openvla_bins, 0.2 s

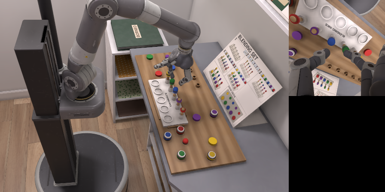R 160 -87 1387, -9 66 75, -67 -59 44, 35, tips 0 -30 175, 30 118 163, 0 28 178, -30 119 162. Base. Camera 1098, 7 -68 -73

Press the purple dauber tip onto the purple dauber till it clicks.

127 100 146 128 128 128 60 128 128 128 128 129 127 128 128 128 128 129 127 128 128 128
